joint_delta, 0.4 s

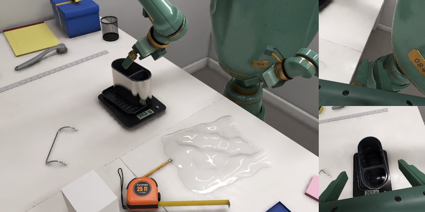R joints -40 123 28 122 -123 123 136, 300 -422 205, -41 -49 -77, -78 63 1, 110. L joints 43 26 -68 120 107 -88 157, 227 -40 91, -44 -59 -68, -80 61 0, 16. Torso joints 375. Camera 1116 -276 705, -76 -8 -65, -11 99 1

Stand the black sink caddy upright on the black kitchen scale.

R502505502497504503497500
